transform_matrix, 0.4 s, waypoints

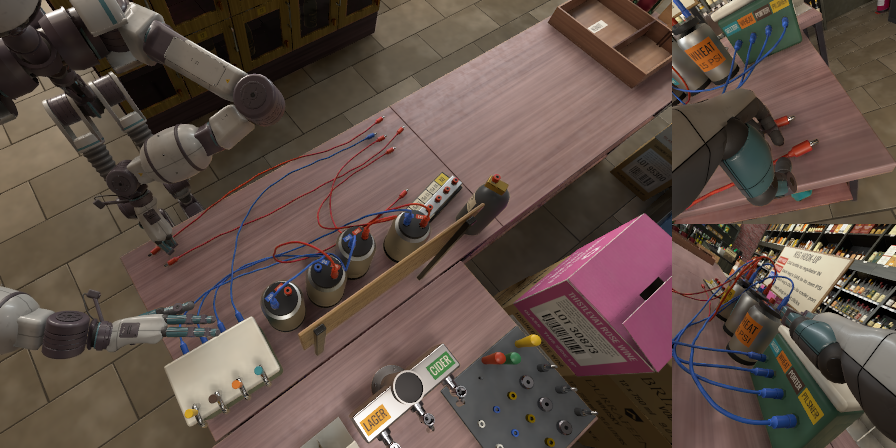R 868 -73 150, 28 38 -88, 49 73 47, 36, tips 73 128 92, 38 178 119, 6 190 126. L 537 -23 13, 3 -14 -99, -99 -17 0, 10, tips 24 -36 133, 26 -80 135, 9 -54 93. Base. Camera 1188 134 1184, -30 27 -91, 58 81 4
right matrix: -0.827 0.487 0.281 0.868 0.562 0.735 0.380 -0.073 -0.022 0.472 -0.881 0.150; gripper: 0.036; thumb: 0.073 0.128 0.092; index: 0.038 0.178 0.119; middle: 0.006 0.190 0.126
left matrix: 0.164 -0.986 0.026 0.537 -0.977 -0.167 -0.136 -0.023 0.139 -0.003 -0.990 0.013; gripper: 0.010; thumb: 0.024 -0.036 0.133; index: 0.026 -0.080 0.135; middle: 0.009 -0.054 0.093
base: 0.000 0.000 0.000

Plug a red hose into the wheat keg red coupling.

right matrix: -0.827 0.487 0.281 0.868 0.562 0.735 0.380 -0.072 -0.021 0.472 -0.881 0.150; thumb: 0.072 0.128 0.092
left matrix: 0.172 -0.985 0.025 0.536 -0.975 -0.174 -0.135 -0.024 0.138 -0.001 -0.990 -0.002; gripper: 0.011; middle: 0.008 -0.055 0.093
